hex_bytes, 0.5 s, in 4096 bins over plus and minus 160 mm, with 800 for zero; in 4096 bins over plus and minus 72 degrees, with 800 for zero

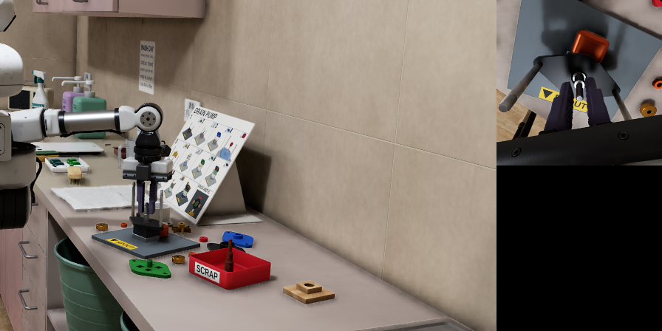R -223 432 1733, 1 100 0, 99 -1 -15, 16. Base. Camera 1434, 1 18 98, 100 -6 0

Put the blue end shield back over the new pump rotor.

801801749800800800CE1800800800
